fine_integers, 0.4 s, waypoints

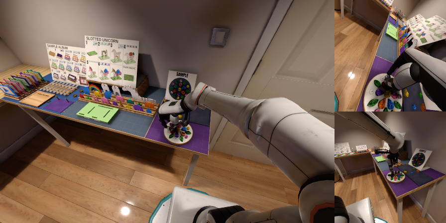R 426 277 65, 1 1 -100, 28 96 1, 2, tips 22 49 177, 23 81 178, 9 62 97, -14 58 87, -31 57 78. Camera 19 177 611, 68 17 -71, 25 -97 0
42597,27693,6510,4442,31049,198,158,2156,4868,17692,2250,8128,17849,922,6184,9744,-1385,5829,8656,-3078,5671,7811

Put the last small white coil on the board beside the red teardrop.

41747,27417,6344,4681,31077,92,8,2216,5310,17582,2295,7677,17721,912,6170,9758,-1398,5789,8740,-3043,5668,7791
